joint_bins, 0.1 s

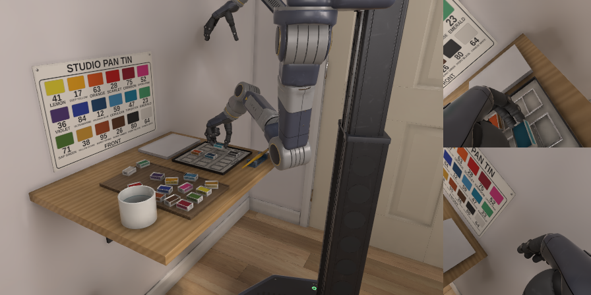R joints 92 88 -45 111 93 -98 18, 366 -383 409, 0 0 -100, 100 0 0, 96, tips 15 -12 123, 21 106 124, 4 106 125, -13 107 122, -28 104 102. L joints -81 20 21 86 -31 -75 39, 335 -177 45, 1 -1 -100, -93 36 -2, 34, tips 15 -22 124, 24 -71 125, 6 -71 125, -10 -42 56, -22 -41 51. Torso joints 674. Base. Camera 117 965 495, 17 -91 -37, -98 -18 0

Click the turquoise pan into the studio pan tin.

128 128 128 128 128 128 128 255 128 128 128 128 128 128 128 128 128 128 128 128 128 128 128 128 127 128 126 128 130 129 52 128 128 128 128 128 128 128 128 128 128 128 128 128 128 128 128 128 128 128
